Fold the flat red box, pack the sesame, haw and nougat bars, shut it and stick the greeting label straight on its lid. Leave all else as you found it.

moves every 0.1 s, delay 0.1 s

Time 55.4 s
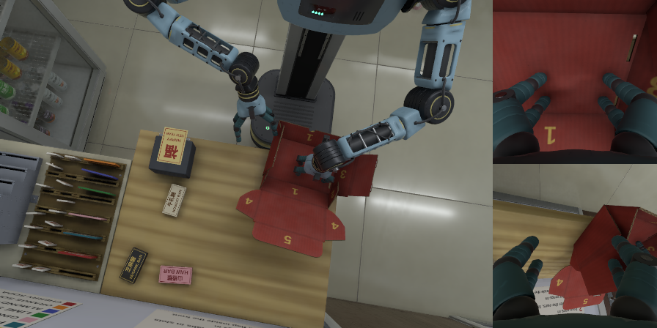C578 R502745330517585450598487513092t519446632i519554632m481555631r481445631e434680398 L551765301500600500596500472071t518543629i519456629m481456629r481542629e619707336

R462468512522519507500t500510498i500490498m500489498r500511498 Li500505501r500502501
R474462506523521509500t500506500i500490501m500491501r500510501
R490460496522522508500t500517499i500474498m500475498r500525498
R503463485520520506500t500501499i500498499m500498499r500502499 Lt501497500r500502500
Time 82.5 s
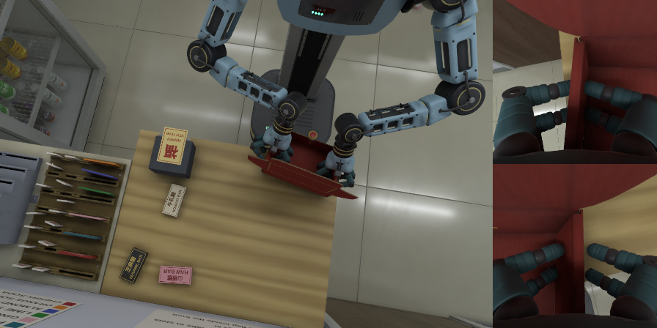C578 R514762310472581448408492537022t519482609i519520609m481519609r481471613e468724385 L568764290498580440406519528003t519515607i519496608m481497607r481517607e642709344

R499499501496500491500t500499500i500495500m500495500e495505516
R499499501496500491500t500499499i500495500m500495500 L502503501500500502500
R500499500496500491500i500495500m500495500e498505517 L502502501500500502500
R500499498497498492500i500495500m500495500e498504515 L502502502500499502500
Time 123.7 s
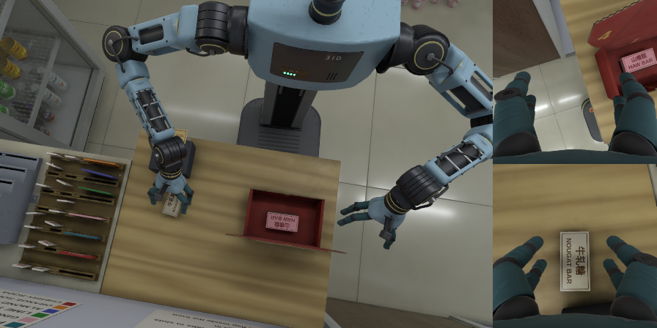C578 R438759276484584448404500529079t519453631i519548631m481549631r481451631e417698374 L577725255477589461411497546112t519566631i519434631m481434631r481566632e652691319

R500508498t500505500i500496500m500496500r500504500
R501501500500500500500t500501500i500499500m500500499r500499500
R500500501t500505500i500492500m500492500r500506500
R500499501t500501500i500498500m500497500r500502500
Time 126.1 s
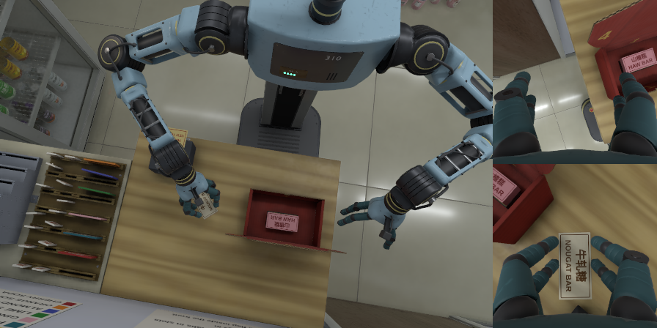C578 R469744272531585457419500441041t519471631i519529631m481530631r481470631e416696366 L577725255477589461411497546112t519566631i519434631m481434631r481566632e652691319

R571484487500444498500
R574489487500452499500m500494499r500506499
R577494488500462500500m500493499
R578498487499476500500r500507499
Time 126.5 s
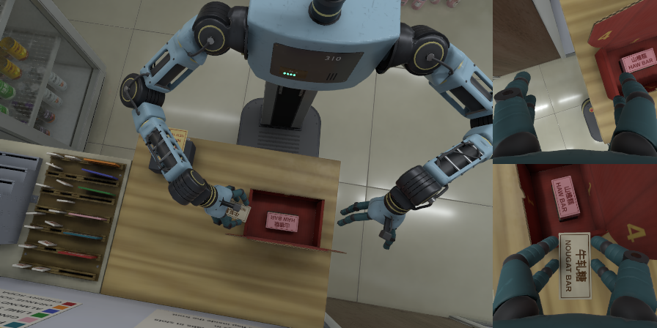C578 R493740267552584484469501405041t519471631i519529631m481530631r481470631e427708345 L577726255477589461411497546112t519566631i519434631m481434631r481566632e652691319

R577500486
R571505486
R561512487m500493498
R542526489m500492498r500508498
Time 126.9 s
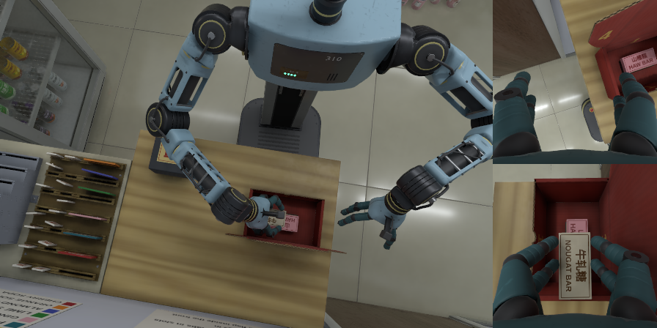C578 R522741262553584493485501401041t519471631i519529631m481530631r481470631e447713325 L578726255477589461411497546112t519566631i519434631m481434631r481566632e652691319

R524537492
R509538496
R501530499
R498517501r500508499
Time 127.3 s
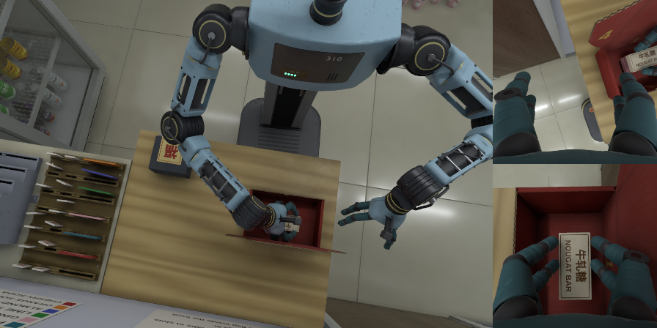C578 R529752260553584492485501401041t519471631i519529631m481530631r481470631e453715324 L578726255477589461411497546112t519566631i519434631m481434631r481566632e652691319

Rm500492499r500509499
R499502500500500500500
R499501500m500492499
hold
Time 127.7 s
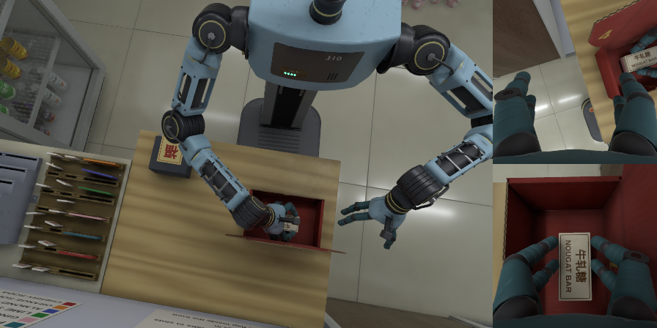C578 R528755260553584492484500401041t519471631i519529631m481530631r481470631e453717325 L578725255477589461411497546112t519566631i519434631m481434631r481566632e652691319

R499500501
Rm500491499
Rr500510498
hold
R499499501
hold
Rm500491498r500510498
R500500501
Rt500498500i500502500m500492498r500509498
Rt500491500i500509500m500501499r500501499
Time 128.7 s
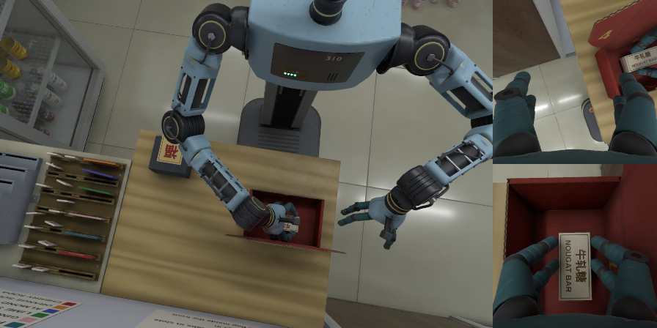C578 R528754260553584492484500401041t519471631i519529631m481529631r481470631e453717325 L578726255477589461411497546112t519566631i519434631m481434631r481566632e652691319

Rm500502499r500499499
Ri500508500m500503499r500497499
Ri500506500m500503500r500496500
Ri500505500m500504500r500495500
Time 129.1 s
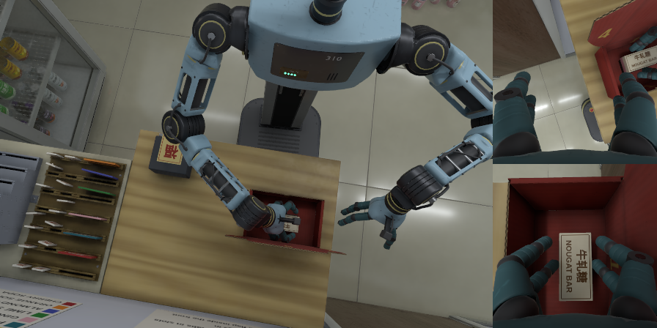C578 R529755260553584492484500401056t519463631i519536631m481532630r481469630e454717325 L578726255477589461411497546112t519566631i519434631m481434631r481566632e652691319

Ri500504500m500504501r500495501
R499499501m500504501r500496501
hold
R499488501m500502500r500498500
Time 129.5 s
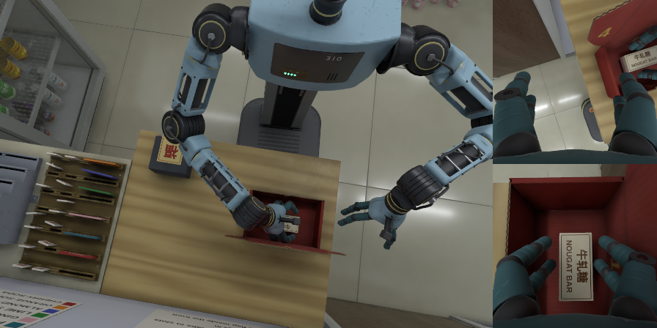C578 R529754260553584492484500401060t519463631i519539631m481537631r481463631e454717325 L578726255477589461411497546112t519566631i519434631m481434631r481566632e652691319

R499470500
R499465500
R499475501i500500499
Ri500499500
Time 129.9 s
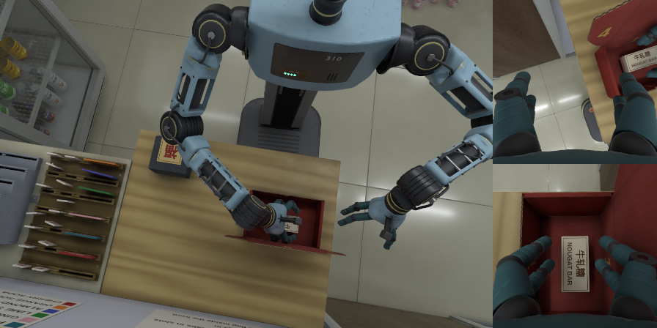C578 R528746259553584492484500401061t519463631i519540631m481538631r481462631e453715324 L578726255477589461411497546112t519566631i519434631m481434631r481566632e652691319

Ri500498500
hold
Rt500501500m500499500r500501500 Lt500499500i500501500m500501500r500499500
R492494504t500512500i500488500m500488500r500512500 L499497500499504500500t500488500i500512500m500512500r500488500
R480486508i500488500 L500494496498511501500
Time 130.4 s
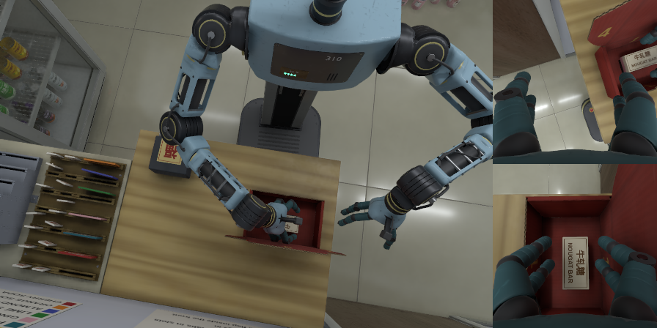C578 R528745260553584492484501401059t519463631i519538631m481537631r481463631e453714323 L578726255477589461411497546112t519565631i519434632m481434632r481565632e652691319

R468479512t500512500i500488500m500488500r500512500 L500492493498518501500t500489499i500510499m500510499r500490499
R463476515t500512500i500488500m500488500r500512500 L499491492498521502500t500490499i500509499m500509499r500491499
R461476514t500511500i500488500m500488500r500512500 L499490491498522502500t500489499i500510499m500510499r500490499
R460478512t500501500i500498500m500497500r500503500 L499490491498522502500t500488500i500511500m500511500r500489500
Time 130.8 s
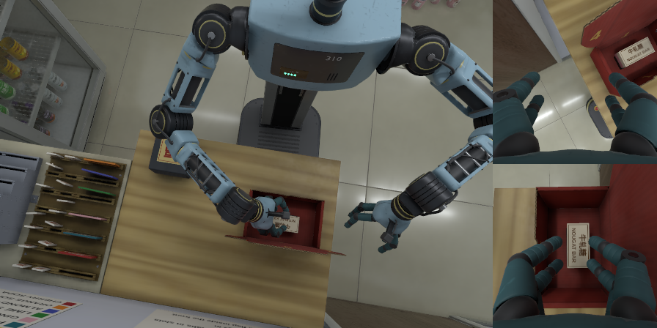C578 R518738263553584491484500401029t519479631i519524631m481523631r481477631e446713326 L577723252468588465422497563087t519550631i519448631m481448631r481552631e653690319

R459480510t500508497i500488496m500487496r500513496 L499490490498522502500t500487500i500512500m500512500r500489500
R458481508t500503500i500495500m500496500r500504500 L499490491498522502500t500487500i500512500m500512500r500488500
R457482506t500509497i500488496m500488496r500512496 L499490491498522502500t500488500i500512500m500512500r500488500
R456483505t500513495i500480492m500481491r500519491 L500490491498522502500t500488500i500512500m500512500r500488500
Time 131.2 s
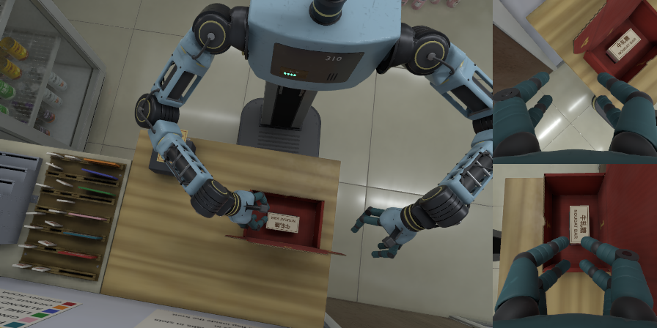C578 R502730266554584491484500401011t519486630i519514630m481513630r481487630e435708333 L577719248457586474444497583055t519533631i519462631m481462631r481538631e651690317

R456484505t500499501i500501501m500500501r500500501 L499491491498522502500t500488500i500512500m500512500r500488500
R456484505m500507503r500493503 L500491490498522502500t500488500i500512500m500512500r500488500
R457484505 L499490490498522502500t500489500i500512500m500512500r500488500
R458483504 L499490490498521502500t500496500i500512500m500512500r500487500
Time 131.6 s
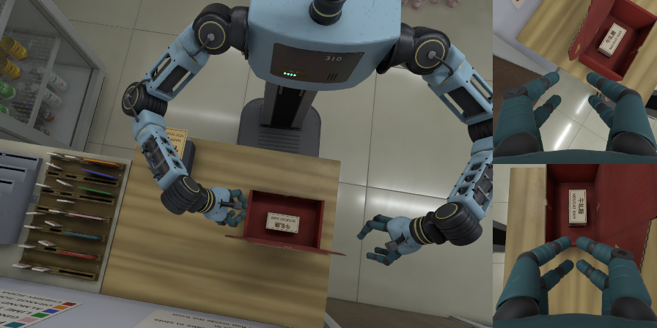C578 R489725268554584492484500401008t519487630i519511630m481511630r481489630e430705337 L577717246450585484465497594031t519521631i519474631m481474631r481526631e649691314

R461482499 L499490491498521502500t500496500i500505500m500506500r500494500
R466481492500500499500 L499491491498521502500i500505500m500506500r500494500
R472479482499500498500 L499491491498522502500t500497500i500504499m500504499r500496499
R479478473499499498500 L499491490498521502500t500493498i500511496m500511496r500489496
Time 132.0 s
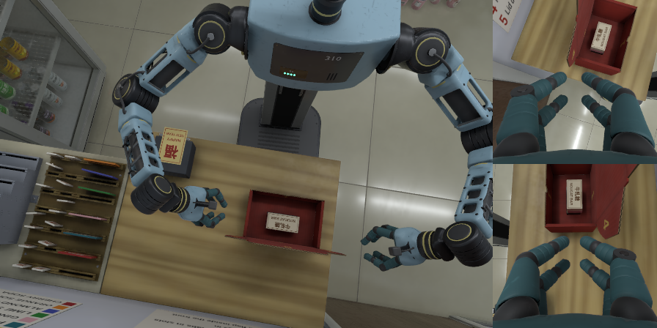C578 R476719266554584492484500401013t519485631i519514631m481515631r481485631e425701340 L576713242445583496490499600018t519516631i519482631m481483631r481517631e644691309

R486479470499499498500 L497493491498518502500t500498500i500504499m500504499r500496499
R493483472 L494496494499513501500t500501501i500500501m500500501r500501501
R500488479499500499500 L490499496499508501500t500503501r500504502
R507494485 L487500498499504500500
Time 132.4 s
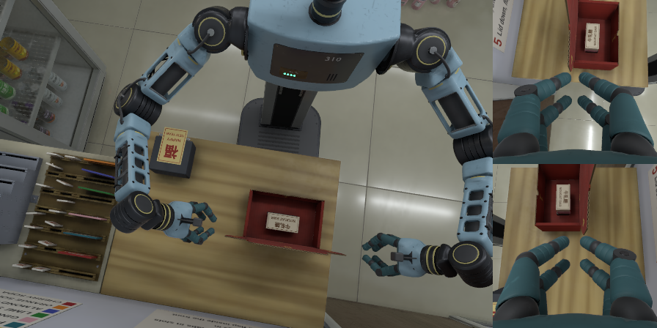C578 R471713256557582492485500401013t519485631i519515631m481515631r481485631e428698332 L575711239443582506511500599011t519513631i519487630m481487630r481513630e638690303

R512499490 L486502499499502500500t500501500
R515501492 L485503499m500499500
R516503493 L484503499
R517504494 L484503499
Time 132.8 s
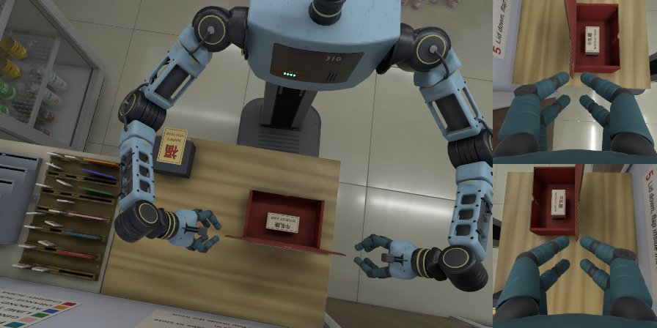C578 R475712252557582491485500401013t519485631i519515631m481515631r481485631e431697327 L570712238443582507514501599014t519515631i519485631m481485631r481515631e634691300

R517509495 L483508500
R518515497 L483516502
R519522498 L482522504
R519525498 L482525504
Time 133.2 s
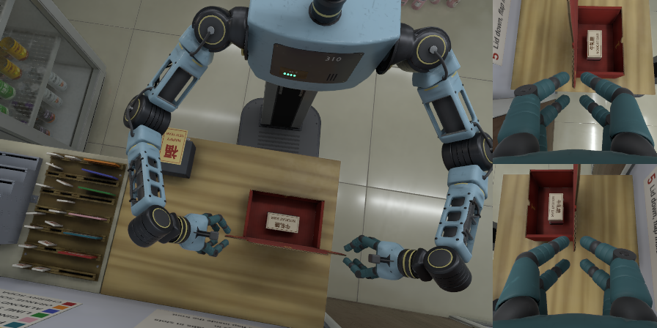C578 R481716250557582491485500401013t519485631i519515631m481515631r481485631e434698325 L564716238443582507514501599014t519515631i519485631m481485631r481515631e631692299

R519526499 L482526504
R518526499 L481526503e492508499
R515520501499509500500 L486521504500491500500
R509512504499522500500 L492511506500478500500
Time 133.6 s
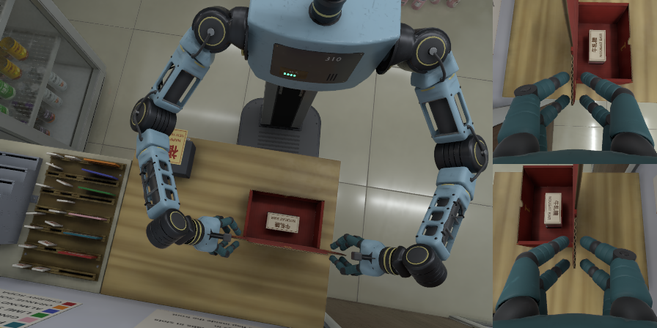C578 R488726249556582490483500401013t519485631i519515631m481515631r481485631e437703325 L557726239443582506512501599014t519515631i519485631m481485631r481515631e629696299

R505503507499533500500e485509525 L497503508500467501500
R503499509500539500500 L500499510500461501500
R504499510500540499500 L499499511500460501500
R505500510500541499500 L498500511500459501500
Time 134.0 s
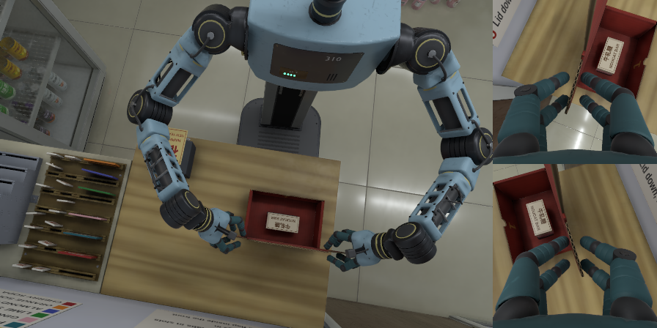C578 R489727250549582471450499414013t519485631i519515631m481515631r481485631e433706332 L556727240445582485476501597014t519515631i519485631m481485631r481515631e635698304

R506500510500541499500 L496500511500459501500
R508500510500541499500m500498500 L495500512500459501500
R509500510500541499500 L494499512500460501500m500503499
R511500509500541499500m500495499 L492500512500460501500m500505499
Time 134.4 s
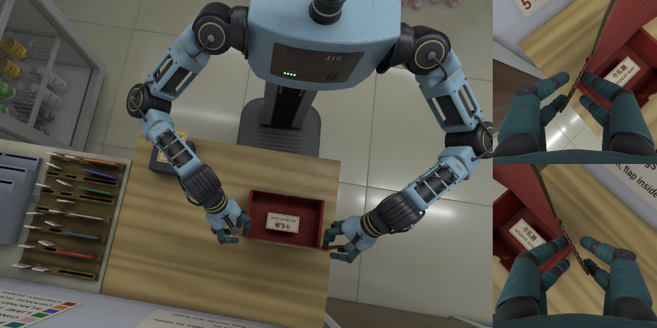C578 R491727253530582451415499447014t518484631i519515631m481519632r481485631e431708338 L555727243457582461433501574014t519515631i519485631m481481632r481515631e639700309

R512500508500542499500 L491500511500459501500m500506498
R513500506500542499500m500493498 L489500511500459500500m500507498
R514500505500542500500m500492498 L488500509501459500500m500508498
R515500503500541500500t500502500 L487500508501459500500m500508498e454513481
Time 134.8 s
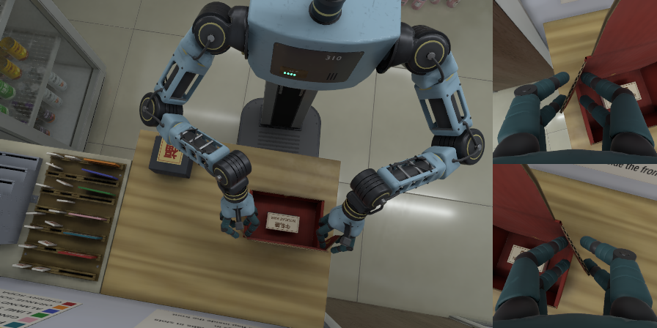C578 R494727256501581442400500499014t518484631i519515631m481519632r481485631e442715333 L552727247483581444405500530014t519515631i519485631m481482632r481515631e629706305

R515500502500541500500m500491497 L486500506500458500500e449510481
R516500501500541500500 L486500506500459500500m500507498e446507483
R513500501500533500500 L488500504500467500500m500506498e455505487
R508500501500520500500m500493498
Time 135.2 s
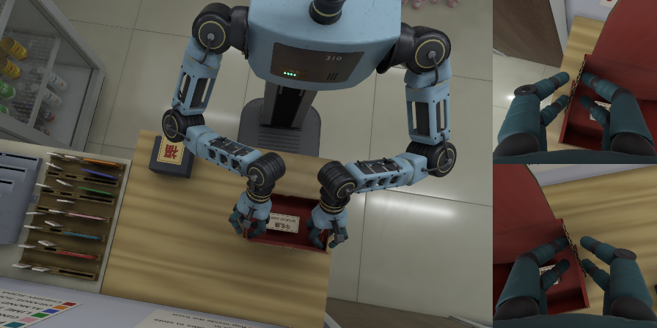C578 R498727256475581447410501544013t518485631i519515631m481515631r481485631e457718324 L549727248509581442401499484014t519515631i519485631m481486631r481515631e613709300

Rt500501499 L497500503500492499500
hold
Lm500503499
Rm500496499
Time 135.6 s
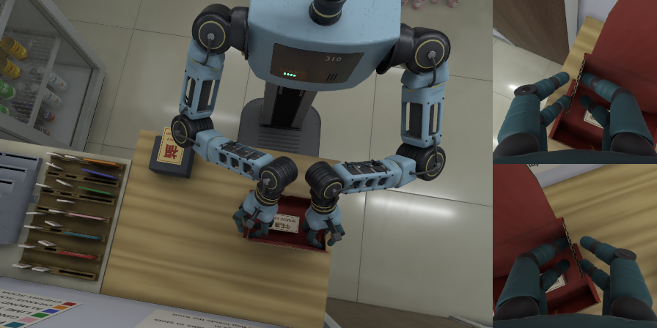C578 R499727256471581449414501551013t518485631i519515631m481513631r481485631e460718323 L548727249513581443403500477014t519515631i519485631m481487631r481515631e610709299

hold
Rm500497499 Lm500502499
R501499500
Rt501500500
Rm500497499 Lm500501500
Rm500498499
hold
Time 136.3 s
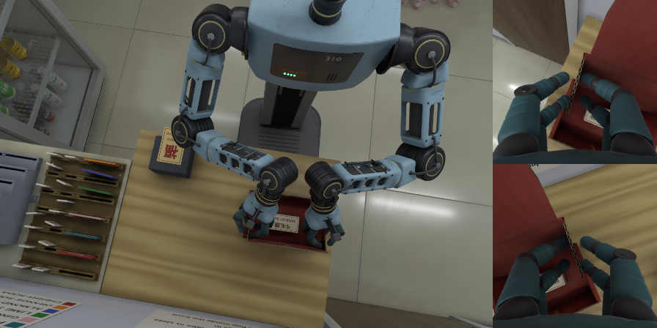C578 R499727256471581450414500550013t519485631i519515631m481514631r481485631e460718323 L548727249514581443403500477014t519515631i519485631m481486631r481515631e610709299

hold
R500500501500497500500t500505500i500496500m500499500r500504500 L500500501500503500500t500495500i500506500m500501500r500495500
R501500501499494500500m500500501 L500500501499506500500
R501500501498491501500t499500500r500504500 L501500501498509500500t500495500m500501500r500494500
